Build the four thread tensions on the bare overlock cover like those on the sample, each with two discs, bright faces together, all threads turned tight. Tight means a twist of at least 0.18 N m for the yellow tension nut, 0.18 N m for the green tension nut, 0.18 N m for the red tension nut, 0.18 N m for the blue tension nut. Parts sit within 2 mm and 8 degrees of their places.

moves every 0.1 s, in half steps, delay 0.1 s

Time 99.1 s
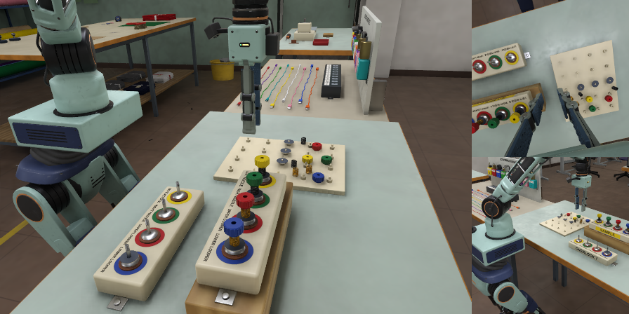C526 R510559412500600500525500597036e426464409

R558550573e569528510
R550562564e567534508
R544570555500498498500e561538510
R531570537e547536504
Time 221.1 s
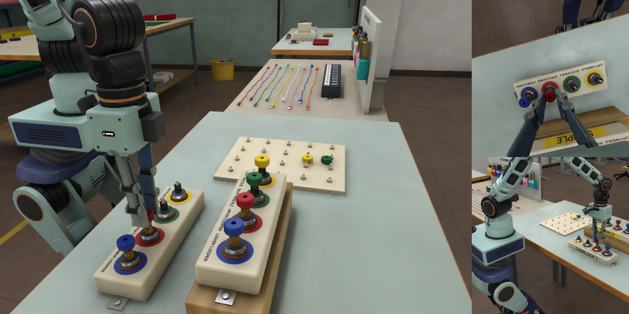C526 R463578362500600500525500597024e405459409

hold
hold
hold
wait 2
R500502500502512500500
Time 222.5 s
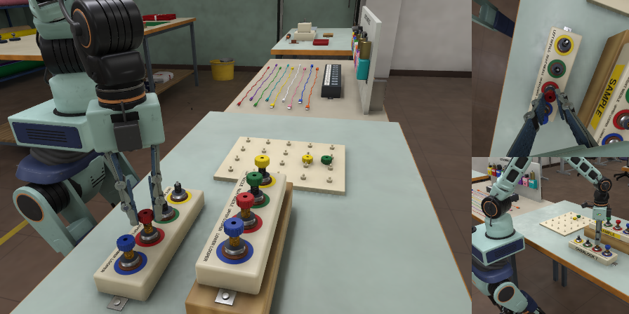C526 R462578362500600500596500529024e413457414

R500504502502604500500
R502504502502608500500
R502504502500606500500
R502504502500604500500
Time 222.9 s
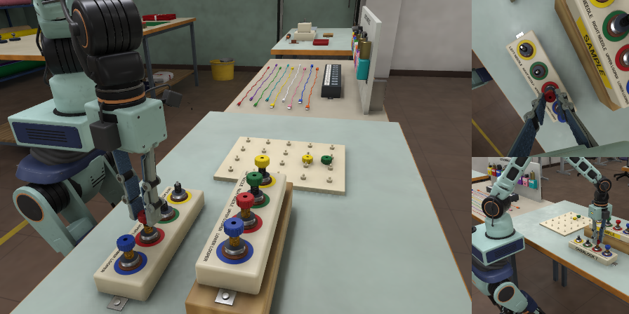C526 R462578362500600500582500442024e418456417

R502504502500604500500e520500511
R502504502500604500500
R502504502500606500500
R502504502500606500500
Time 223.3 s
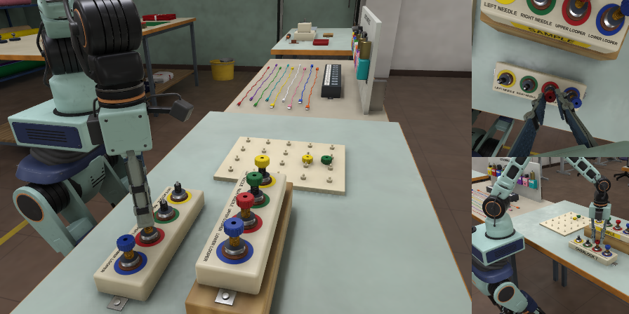C526 R462578362500600500516500401024e423455420

R502504502500606500500
R502504500500604500500e522502508
R502504500500596500510
R502504500500558500509
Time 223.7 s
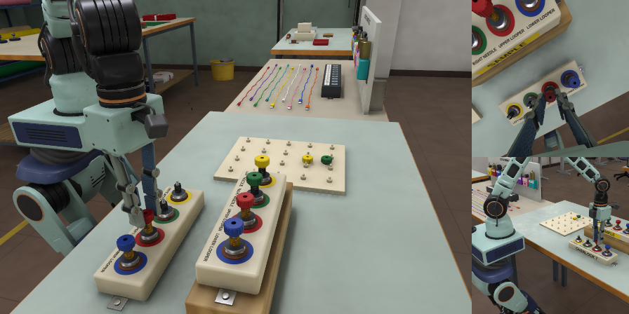C526 R462578362500600500442500419024e428455423

R502504500500510500500
R500500500500452500500
R498500500500410500500
R500500500500394500500
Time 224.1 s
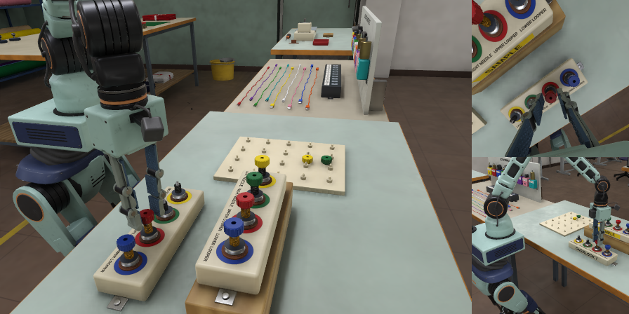C526 R462578362500600500449500414034e429455423

R500500500500392500500e473500483
R500500500500390500500
R500500498500392500500
R500500500500392500500
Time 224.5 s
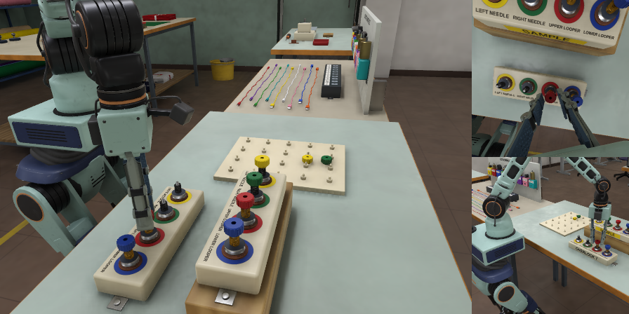C526 R462578362500600500518500402034e423455420

R500500500500392500500
R500500500500392500500e473504483
R500500500502392500500
R500500500502392500500
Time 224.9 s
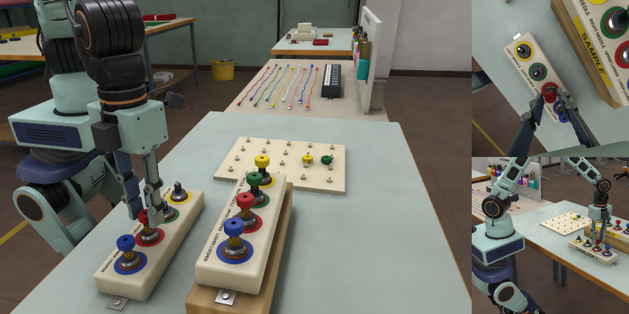C526 R463578362500600500590500456034e418456417

R500500500500392500500
R500500500500394500500
R500500500500392500500e470508481
R500500500500392500500
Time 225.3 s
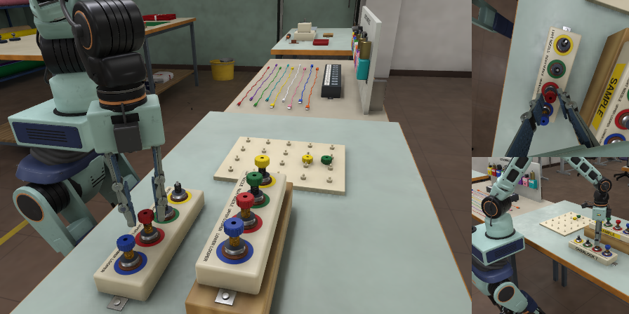C526 R462578362500600500593500537034e413457414

R500500500500392500500
R500500500500392500500
R500500500500392500500e470514479
R500500500500392500500
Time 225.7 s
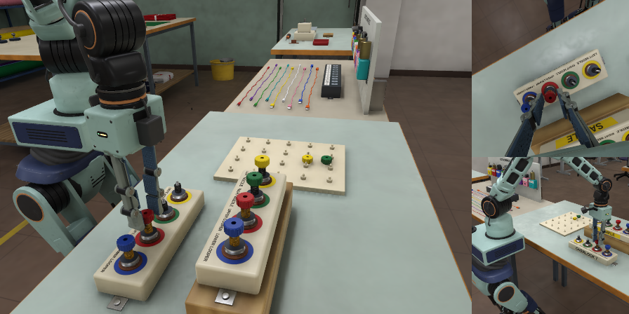C526 R462578362500600500536500593034e408459410

R500500498500392500500
R500500500500392500500
R500500500500390500500e467520475
R500500500500392500500
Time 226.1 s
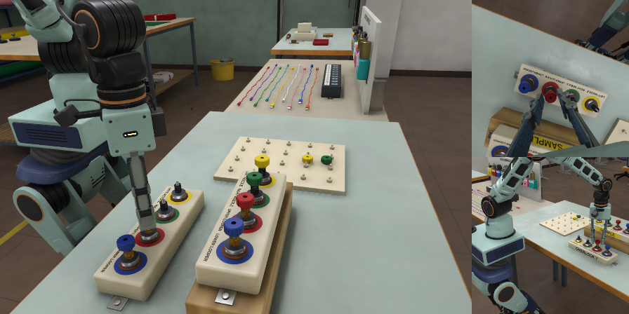C526 R462578362500600500455500589034e401462405

R500500498500394500500
R500500500500392500500
R500500500500392500500e469528475
R500502500500392500500
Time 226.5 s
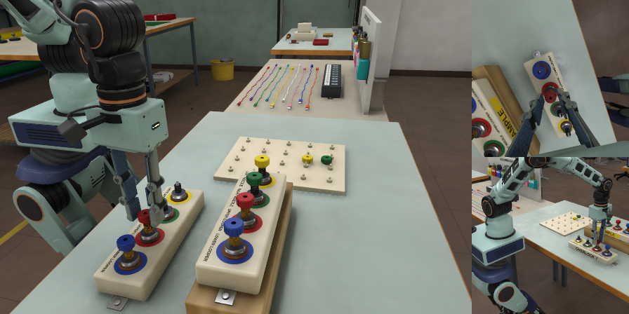C526 R462578362500600500404500528034e395467400

R500502500500400500488
R500500500500434500500
R500500500500480500500
R500500502500538500500
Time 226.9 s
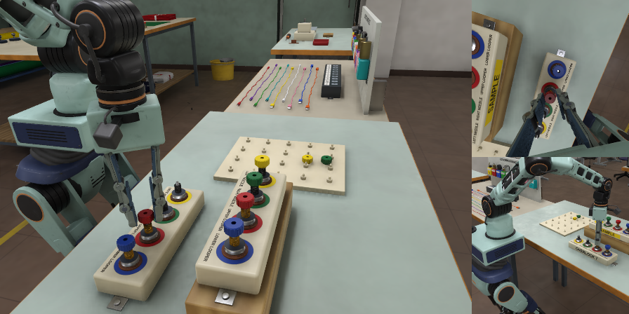C526 R463578362500600500405500469025e389472396

R498500500500588500500e519478517
R498500500500608500500
R500500502500610500500
R500500502500610500500
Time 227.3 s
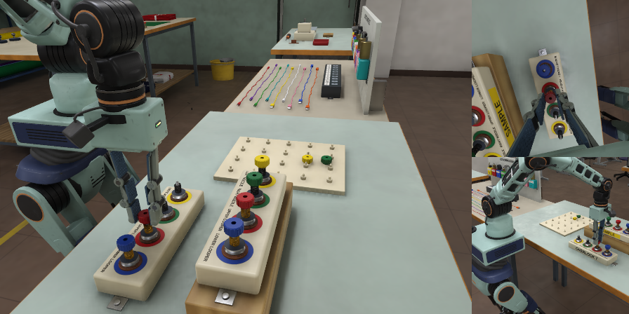C526 R462578362500600500405500531025e393468399

R500500502500610500500e528478521
R500500502502608500500
R502500500502608500500
R502500500500610502500
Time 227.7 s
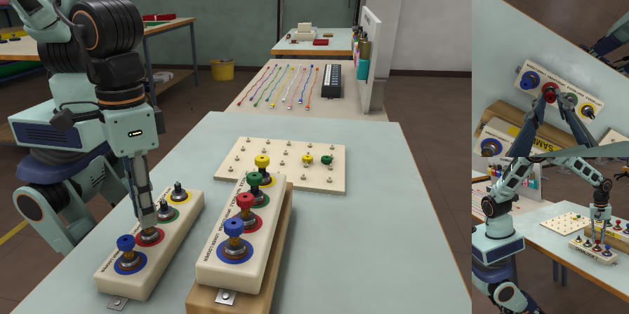C526 R462578362500600500459500591025e399463404

R502500500500610502500
R502500500500608500500e524488518
R502500500500608500500
R502500500500610500500
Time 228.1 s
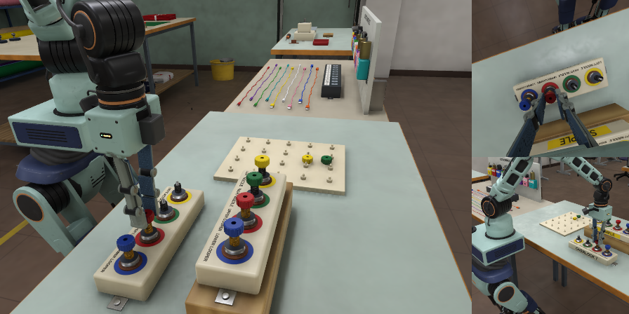C526 R462578362500600501541500591025e406460409

R502500500500610500500
R502500500500608500500
R502500498500610500500e521492517
R502500498498610500500
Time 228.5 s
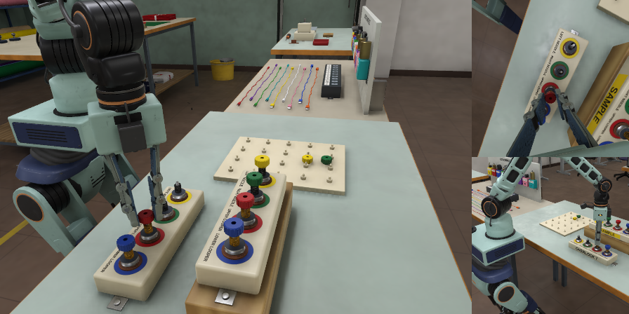C526 R462578362500600501595500531025e412457413

R500500498498610500500
R500500498500610500500
R500500498500608500500e521496513
R500500498500608500500
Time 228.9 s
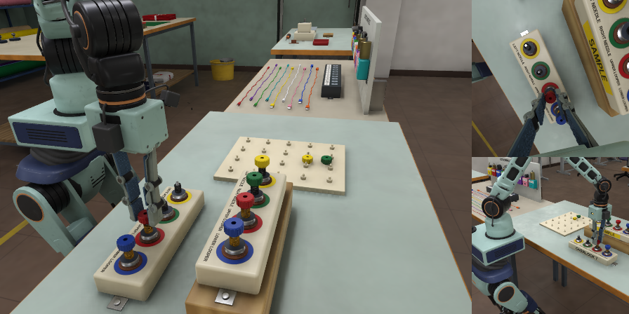C526 R463578362501600500591500459025e418456417

R500500498500610502500
R500500500500610502500
R498500500498612502500e521498515
R498500500498610500500
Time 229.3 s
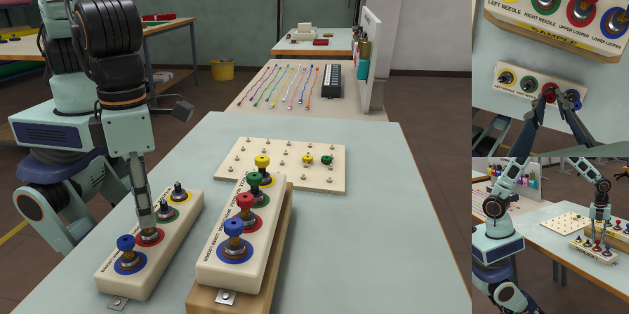C526 R463578362500600500531500405025e423455420

R498500500500610500500
R498500500500608502500
R498500502500602502500
R498500502500564500500
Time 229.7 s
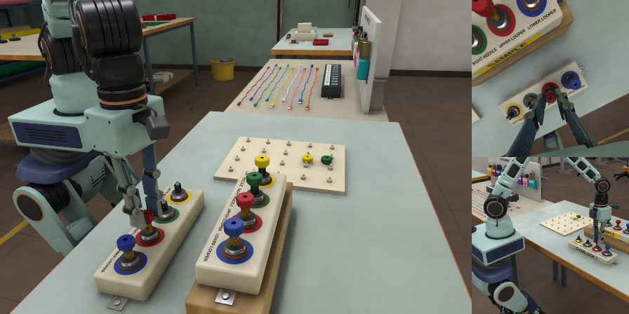C526 R463578362500600500450500413025e428455423

R498500502500522500500
hold
hold
R498500502500494502510
